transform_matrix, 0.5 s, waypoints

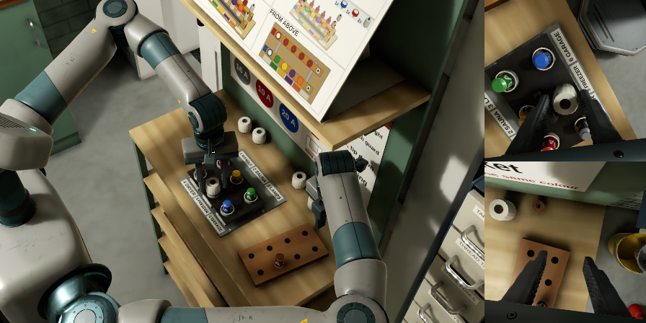R 627 -245 91, 9 0 -100, -5 -100 0, 56. L 497 53 72, 0 0 -100, -91 42 0, 47. Base. Camera 54 -696 1202, 37 52 -77, 81 -59 -1
right matrix: 0.995 -0.047 0.086 0.627 -0.047 -0.999 -0.004 -0.245 0.086 0.000 -0.996 0.091; gripper: 0.056
left matrix: -0.417 -0.909 -0.001 0.497 -0.909 0.417 0.004 0.053 -0.003 0.003 -1.000 0.072; gripper: 0.047
base: 0.000 0.000 0.000

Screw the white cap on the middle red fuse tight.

right matrix: 0.995 -0.047 0.086 0.627 -0.047 -0.999 -0.005 -0.245 0.086 0.001 -0.996 0.091
left matrix: -0.575 -0.818 0.000 0.497 -0.818 0.575 0.004 0.053 -0.003 0.002 -1.000 0.071; gripper: 0.026
